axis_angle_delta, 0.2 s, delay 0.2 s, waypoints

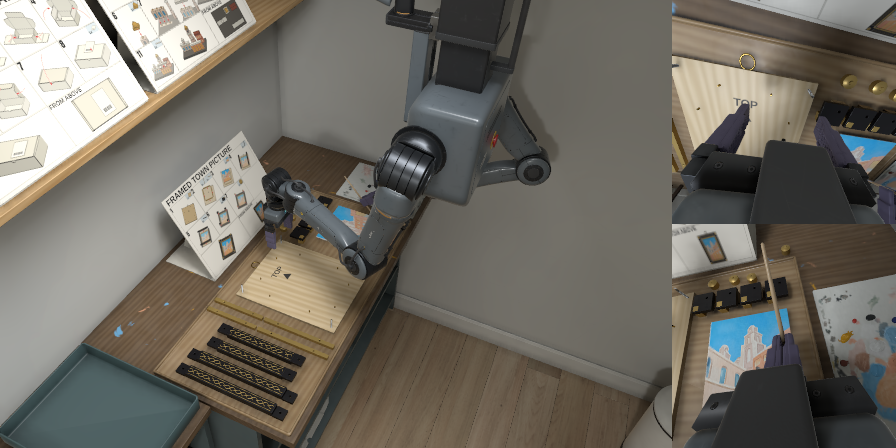R 295 -198 85, 76 0 -65, 0 -100 0, 5. L 464 92 103, 0 0 -100, 0 -100 0, 94. Base. Camera -240 1229 1370, 30 -67 -68, -90 -43 2

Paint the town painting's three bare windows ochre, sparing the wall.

right position: -1.8 0.0 -0.2; rotation: -0.38 0.92 0.05 0.6; gripper: 0.0
left position: -0.1 0.0 0.0
base: 0.0 0.0 0.0
